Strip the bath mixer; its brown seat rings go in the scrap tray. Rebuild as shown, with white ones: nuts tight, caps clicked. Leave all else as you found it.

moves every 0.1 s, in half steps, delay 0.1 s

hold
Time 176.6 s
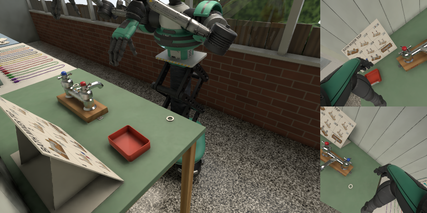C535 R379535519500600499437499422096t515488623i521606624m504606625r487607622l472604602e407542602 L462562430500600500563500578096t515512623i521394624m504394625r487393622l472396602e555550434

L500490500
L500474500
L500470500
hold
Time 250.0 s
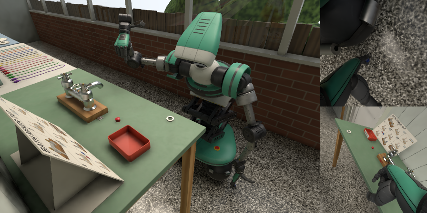C535 R449594511500600500485500401018t515524624i515570625m506544574r490540566l479539559e449619574 L640814455560566456558426467096t514536606i528363604m504375621r487369605l469375583e627681447

L503420481500486500500e538434433
L502418479500486500500m504496498e537430440
L500418477500484500500e537428448
L498420471500484500500
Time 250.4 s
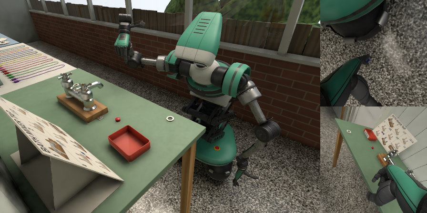C535 R449594511500600500485500401018t515524624i515570625m506544574r490540566l479539559e449619574 L641797451564567462562426473096t514536606i528363604m504376621r487369605l469375583e635667435

L495420466500484500500
L494422462499484498500
L493424460499484498500
L493426458499484498500
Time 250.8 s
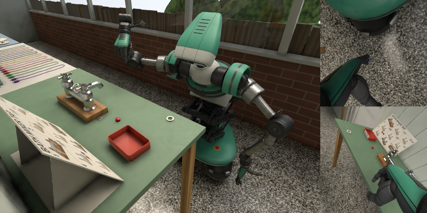C535 R449594511500600500485500401018t515524624i515570625m506544574r490540566l479539559e449619574 L640781444568567469564426480096t514536606i528363604m504375621r487369605l469375583e643652429

L493428458500484500500
L493434460500486500500
L494444464500488500500
L494466477
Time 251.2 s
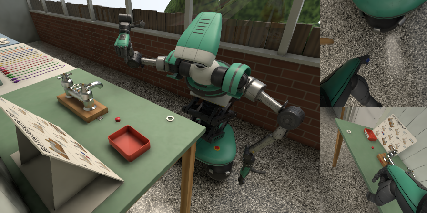C535 R449594511500600500485500401018t515524624i515570625m506544574r490540566l479539559e449619574 L638768436570567476566426486096t514536606i528363604m504375621r487369605l469375583e650640429

L497486490
hold
hold
L491478484499496504500
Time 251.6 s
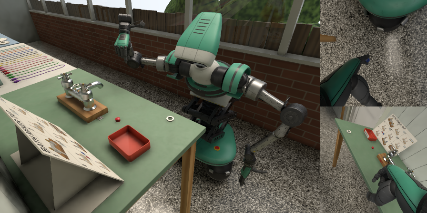C535 R449594511500600500485500401018t515524624i515570625m506544574r490540566l479539559e449619574 L638766435570567477566426487096t514536606i528363604m504375621r487369605l469375583e651638429

L482456466498492509500
L473436449497488513500
L470430444498488515500
L467424441499486517500
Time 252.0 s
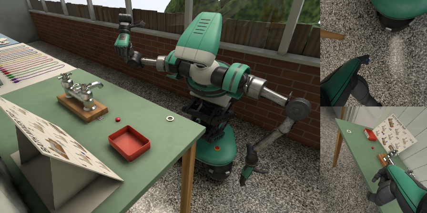C535 R449594511500600500485500401018t515524624i515570625m506544574r490540566l479539559e449619574 L633755426566572481573432493096t514536606i528363604m504375621r487369605l469375583e658629433

L467422441499486517500
L467420443497486518500e534458540
L468420445497486518500m504497499e530466541
L468420446497486518500
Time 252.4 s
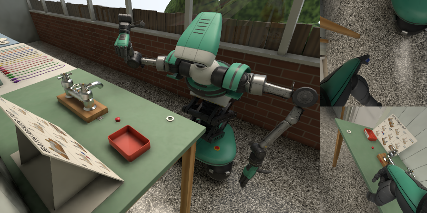C535 R449594511500600500485500401018t515524624i515570625m506544574r490540566l479539559e449619574 L626739415558580485581442501096t514536606i528363604m504375621r487369605l469375583e664620442

L471418448498486515500
L471416448498486515500m504497498
L472414452497486518500
L471412456497486518500e518488536
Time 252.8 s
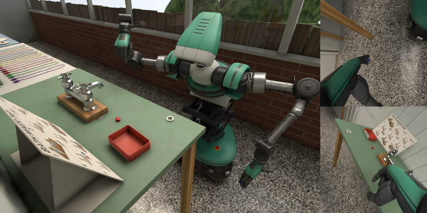C535 R449594511500600500485500401018t515524624i515570625m506544574r490540566l479539559e449619574 L619723404549586489587452511096t514536606i528363604m504376622r487369605l469375583e668614448

L474410459497486518500
L473410462499488517500
L476408467499486517500
L477406471499486517500m504496498
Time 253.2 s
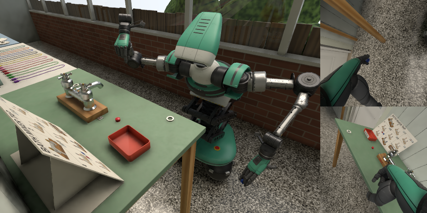C535 R449594511500600500485500401018t515524624i515570625m506544574r490540566l479539559e449619574 L614704397539592491591463520096t514536606i528363604m504376622r487369605l469375583e671612455

L478404475497486518500
L480404479497486518500e509504526
L478402481499486517500e508508521
L479402485499486517500e508508521
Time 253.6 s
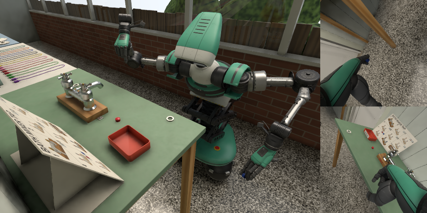C535 R449594511500600500485500401018t515524624i515570625m506544574r490540566l479539559e449619574 L609684392528596492592475529096t514536606i528363604m504376622r487369605l469375583e673612461

L482402488498486515500e507504519
L484402494499486517500e507506517
L485400498497488518500e504506513
L486398502497486518500e504506513
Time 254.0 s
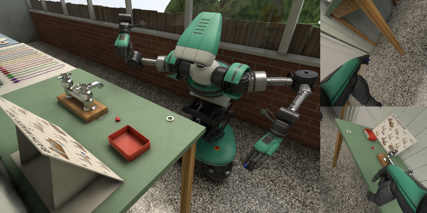C535 R449594511500600500485500401018t515524624i515570625m506544574r490540566l479539559e449619574 L605664390517598492591487538096t514536606i528363604m504376622r487369605l469375583e674613464

L485400504499486517500
L486400508499486517500i496502501
L487402512499486517500
L488400516497486518500
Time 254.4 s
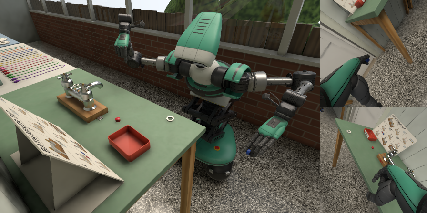C535 R449594511500600500485500401018t515524624i515570625m506544574r490540566l479539559e449619574 L601644392506599492588498547096t514536606i528364605m504376622r487369605l469375583e675614467

L488400518497488518500i496500500
L489402520499488517500i496499499e500508494
L489404522499486517500e499508490
L490402524499486517500
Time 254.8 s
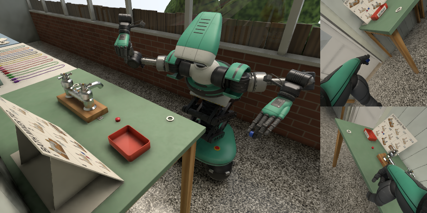C535 R449594511500600500485500401018t515524624i515570625m506544574r490540566l479539559e449619575 L599623396495599489583510555096t514536606i528363605m505376622r487369605l469375583e675615466

L490406525499488517500i496500500m504497498
L491418521498490515500
L493436519497492513500
L496464509500494506500
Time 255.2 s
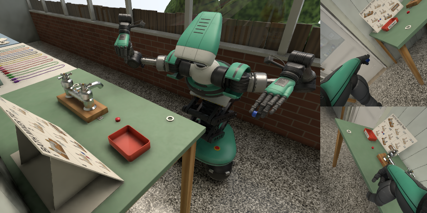C535 R449594511500600500485500401018t515524624i515570625m506544574r490540566l479539559e449619575 L597606400485598487577520561096t514536606i528363605m505376621r487369605l469375583e674614464

L499486504
hold
L500500500
L500498500
R503490503e502492501 L501490502499500502500e502490506
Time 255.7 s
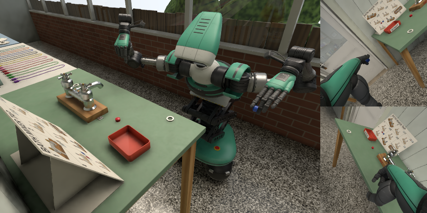C535 R449594511500600500485500401018t515524624i515570625m506544574r490540566l479539559e449619575 L596605401485598487576520562096t514536606i528363605m505376621r487369605l469375583e674614463

R503476503498500501500e505478503 L503476503e508474512
R505458505e508462506 L505462505e511452516
R505448505499500502500e509452504 L505450505498500501500e512440513
R503444503e510448497 L503444503e510436507
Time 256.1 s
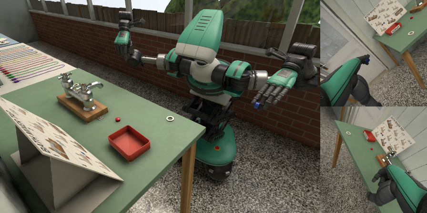C535 R450588511500600499485499401018t515524624i515570625m506544574r490540566l479539559e451612575 L597599401484598486575521562096t514536606i528363605m505376621r487369605l469375583e676606465

R501450502e511450501 L501448502e510438506
R500456500e512454507 L500456500e510442506
R500458500e513454509 L500458500e510444507
R500458500e513456511 L500460500e510446507
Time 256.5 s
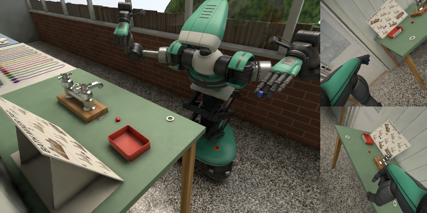C535 R450578512499600499485499401018t515524624i515570625m506544574r490540566l479539559e453602575 L597588402484598486575521562096t514536606i528363605m505376621r487369605l469375583e678593466

R500460500e513456509 L500458500e510446506
R500460500e513456511 L500460500e510446506
R500458500e513454511 L500458500e510444506
R500458500e513454509 L500460500e510444506
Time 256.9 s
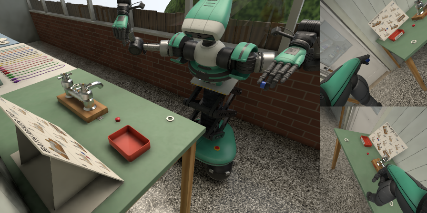C535 R450569512499600499485499401018t515524624i515570625m506544574r490540566l479539559e455592577 L597580401484598486575521562096t514536606i528363605m505376621r487369605l469375583e679582467

R500460500e513454509 L499458498e509444504
R499458498e513454509 L499458498e509442504
R499456498e512450507 L498456499e507440504
R498458499e511454503 L498458499e507444502
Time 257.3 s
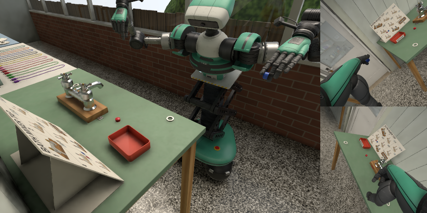C535 R450560512499600499485499401018t515524624i515570625m506544574r490540566l479539559e458582579 L597571401484598486575521562096t514536606i528363605m505376621r487369605l469375583e681570467

R498462499e511456501 L498460499e506444500
R497466497501500498500e512456505 L499464498500500500500e507442504
R499474496e511462509 L499474498e508442508
R497488497 L498486499502500499500e507460509
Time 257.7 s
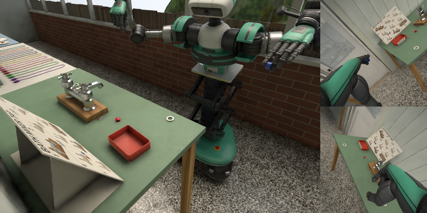C535 R449553511501600500485500401018t515524624i515570625m506544574r490540566l479539559e460574580 L597563401484598487575521562096t514536606i528363605m505376621r487369605l469375583e683559468

L498498499
hold
hold
hold
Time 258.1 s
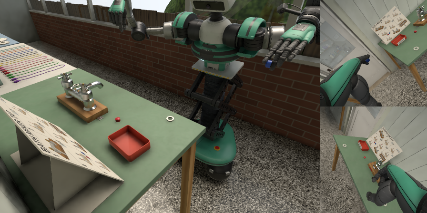C535 R449552511501600500485500401018t515524624i515570625m506544574r490540566l479539559e460573580 L596563401484598488576520562096t514536606i528363605m505376621r487369605l469375583e683556468

hold
Lm504497499
hold
B501498500
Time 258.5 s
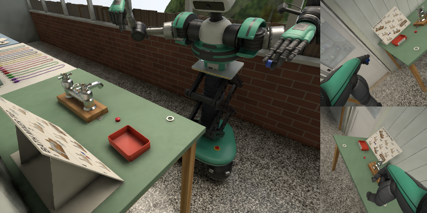C535 R449552511501600500485500401018t515524624i515570625m506544574r490540566l479539559e460573580 L596563401484598487576520562096t514536606i528363605m505376622r487369605l469375583e683556469

B502496500
B503495500
B503494500
L500498500 B504493500
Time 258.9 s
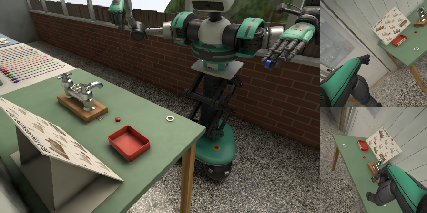C535 R447552511501600500485500401018t515524624i515570625m506544574r490540566l479539559e458573580 L594563401484598487576520562096t514536606i528363605m505376622r487369605l469375583e681556469

B505492500
B505492500
B505491500
B505490500
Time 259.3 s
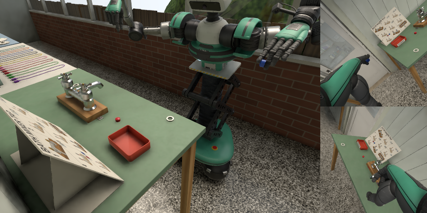C535 R443552512501600500485500401018t515524624i515570625m506544574r490540566l479539559e454573581 L591563402484598487576520562096t514536606i528363605m505376622r487369605l469375583e677556470

B506490500
B505491500
B505491500
B505492500
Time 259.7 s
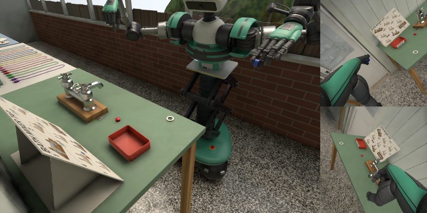C535 R439552513501600500485500401018t515524624i515570625m506544574r490540566l479539559e450573582 L586563403484598487576520562096t514536606i528363605m505376622r487369605l469375583e672556471

B505493500
R500500500 B504494500
B503494500
B502496500
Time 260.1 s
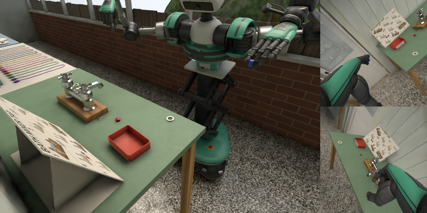C535 R436552513501600500485500401018t515524624i515570625m506544574r490540566l479539559e447573583 L583563403484598487576520562096t514536606i528363605m505376622r487369605l469375583e669556471

B501497500
hold
B503494500
B508486500
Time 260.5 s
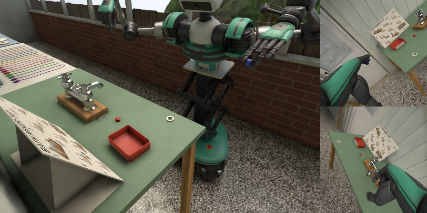C535 R435552514501600499485500401018t515524624i515570625m506544574r490540566l479539559e446573583 L582563403484598487576520562096t514536606i528363605m505376622r487369605l469375583e668556471

B514475500
L488496503499500498500 B520466500
B525456500
B529449500
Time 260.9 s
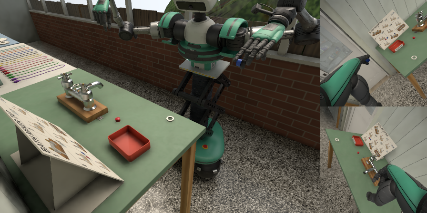C535 R422552516500600500485500401018t515524624i515570625m506544574r490540566l479539559e431573586 L570563406484598487575521562096t514536606i528363605m505376622r487369605l469375583e653556474

B532444500
B534441500
B534440500
L498500501 B534441500
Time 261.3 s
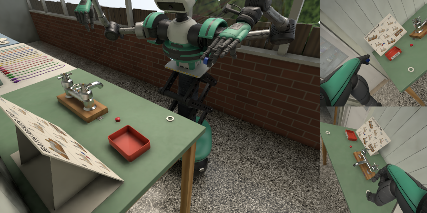C535 R396552521500600500485500401018t515524624i515570625m506544574r490540566l479539559e404573591 L543563411484598487576520562096t514536606i528363605m505376622r487369605l469375583e626556479

B532444500
B529448500
B525455500
B521464500
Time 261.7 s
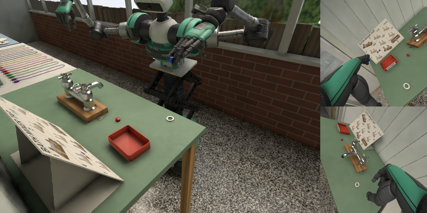C535 R370552526501600500485500401018t515524624i515570625m506544574r490540566l479539559e380573596 L518563416485598487576520562096t514536606i528363605m505376622r487369605l469375583e602556484

L506500498 B515474500
B509484500
hold
hold
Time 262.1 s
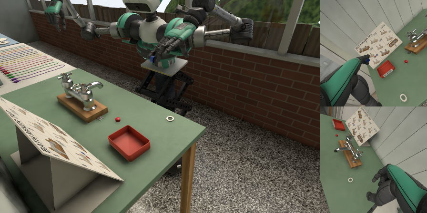C535 R359552528501600499485500401018t515524624i515570625m506544574r490540566l479539559e371573597 L507563418485598487576520562096t514536606i528363605m505376622r487369605l469375583e594556486

hold
hold
hold
hold
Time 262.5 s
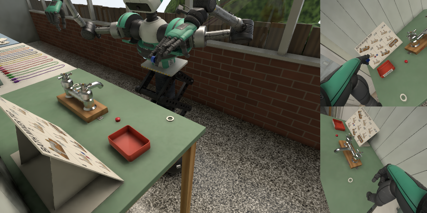C535 R360552528500600500485500401018t515524624i515570625m506544574r490540566l479539559e371573597 L508563418484598487576520562096t514536606i528363605m505376622r487369605l469375583e594556486

hold
hold
L481498520505498496500
L457498541511496495500
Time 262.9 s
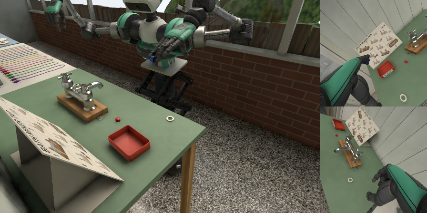C535 R360552528501600500485500401018t515524624i515570625m506544574r490540566l479539559e372573597 L508563418484598487575520563096t514536606i528363605m505376622r487369605l469375583e593556485

L438496559516496491500
L431496565518494491500
L427498566520494490500
L429498565520494490500e398572371
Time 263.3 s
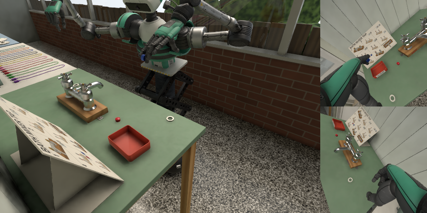C535 R360552528501600500485500401018t515524624i515570625m506544574r490540566l479539559e372573597 L495562431491600498574508567096t514536606i528363605m505376622r487369605l469375583e585560470

L430496563520494490500e370574376
L428494564518494491500e367538404
L427496566518494489500e388504434
L426496568518496489500m504497498e409472457
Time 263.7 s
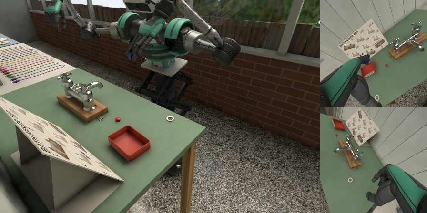C535 R360552528500600500485500401018t515524624i515570625m506544574r490540566l479539559e371573597 L481562444497599512571494571096t514536606i528363605m505376622r487369605l469375583e560569449

L427496566520496490500i496501501e425460471
L428498564520494490500e434450481
L428500562520494490500e436448487
L428498562520494490500e436444493
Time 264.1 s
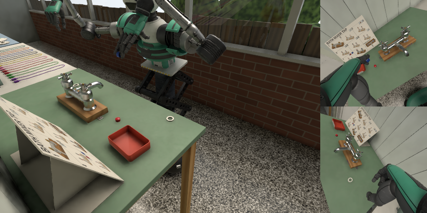C535 R360552528500600500485500401018t515524624i515570625m506544574r490540566l479539559e372573597 L466561458504597525567479571096t514536606i528363605m505376622r487369605l469375583e545559445

L428500562521494492500e435448497
Re501498502 L428500562519494493500e438448503
L427504560519494493500e429460505
L427502558519494493500e421474506
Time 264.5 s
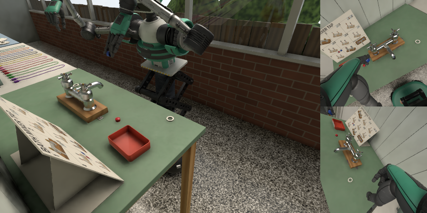C535 R360552528501600500485500401018t515524624i515570625m506544574r490540566l479539559e371573597 L452561471509592538562465570096t514536606i528363605m505376622r487369605l469375583e531549445

L426506556521494492500e417482509
L426508556520492490500e418486512
L426512554518492491500
L428514553519494493500
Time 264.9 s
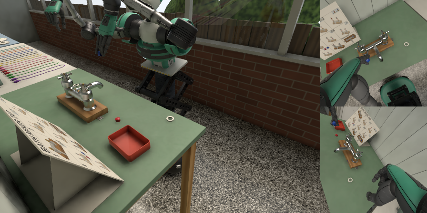C535 R360552528500600500485500401018t515524624i515570625m506544574r490540566l479539559e372573598 L436562483514585551555451567096t514536606i528363605m505376622r487369605l469375583e514546447

L427518549519494493500
L426522548518494491500
L426526546518494491500
L427530543519494493500
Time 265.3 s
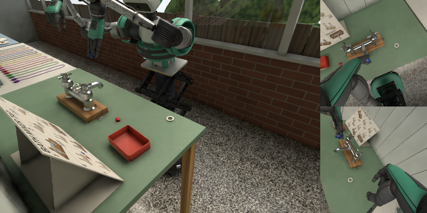C535 R360552528500600500485500401018t515524624i515570625m506544574r490540566l479539559e372573597 L421566493517577562549439562096t514536606i528363605m505376622r487369605l469375583e498547452

L428534539519492493500
L429538536519492493500
L430544532518494491500e443522535
L431550529517494493500m504496498e446520536
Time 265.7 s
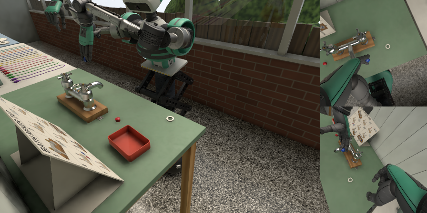C535 R360552528500600500485500401018t515524624i515570625m506544574r490540566l479539559e372573597 L406573502518566573542428555096t514536606i528363605m505376622r487369605l469375583e485552459

L440558529509496495500
L450568529
L461578525
L470584519
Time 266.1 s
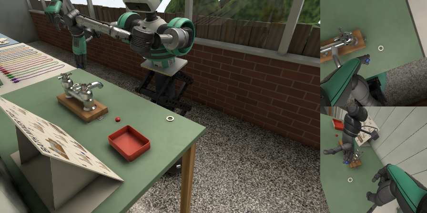C535 R360552528501600500485500401018t515524624i515570625m506544574r490540566l479539559e372573598 L394586508519561577538423552096t514536606i528363605m505376622r487369605l469375583e476558465

L480586512
L490588507
L495576504e501532496
L501560502e506522492
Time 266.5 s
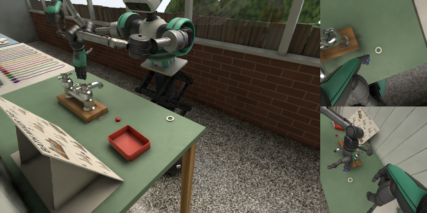C535 R360552528501600500485500401018t515524624i515570625m506544574r490540566l479539559e372573598 L391603510519561577538423552096t514536606i528363605m505376622r487369605l469375583e474566465

L502534499
hold
hold
L501498502
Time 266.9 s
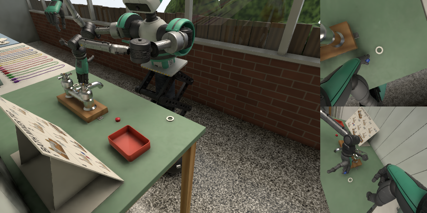C535 R360552528501600500485500401018t515524624i515570625m506544574r490540566l479539559e371573597 L391610510519561577539424552096t514536606i528363605m505376622r487369605l469375583e475568465

hold
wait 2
L498498501
hold
hold
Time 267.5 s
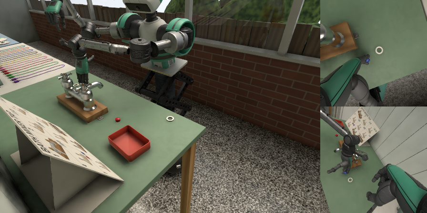C535 R360552528501600500485500401018t515524624i515570625m506544574r490540566l479539559e371573597 L390610510519562577539424552096t514536606i528363605m505376622r487369605l469375583e475568465

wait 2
L502502499
L502504499
L500506500
L501506502
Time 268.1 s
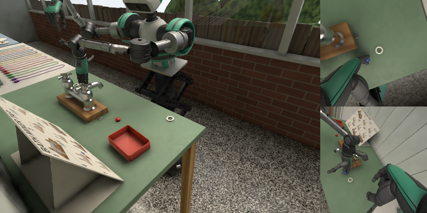C535 R360552528501600500485500401018t515524624i515570625m506544574r490540566l479539559e371573597 L390610510519562577539424552096t514536606i528363605m505376622r487369605l469375583e475568465

L501506502
L500506500
L500506500m504497498
L500506500
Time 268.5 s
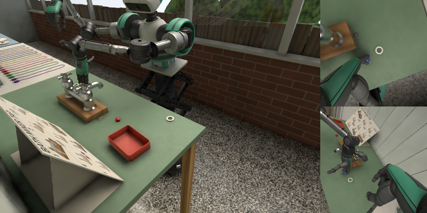C535 R360552528501600500485500401018t515524624i515570625m506544574r490540566l479539559e371573597 L390611510519562577539424552096t514536606i528363605m505376622r487369605l469375583e475569465

L500506500
L500506500
L501506502
L502506501
